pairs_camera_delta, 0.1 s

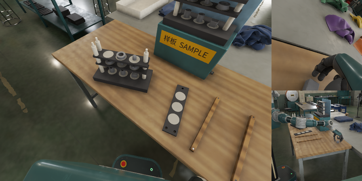R 737 100 498, 0 57 82, 91 -34 24, 43, tips 14 18 124, 24 76 126, 6 75 125, -10 41 66, -21 39 60. Base. Camera 504, -1 -55 -83

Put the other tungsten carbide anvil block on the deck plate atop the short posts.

position x=+0 y=+4 z=+8 rotation rx=+0.1 ry=+0.0 rz=+0.0 grip=+1 thumb thumb_x=+0 thumb_y=+0 thumb_z=+0 index index_x=+0 index_y=+0 index_z=+0 ring ring_x=+0 ring_y=+0 ring_z=-1 little little_x=+0 little_y=+1 little_z=-1 | base forward=+0 left=+0 turn_left=+0.0
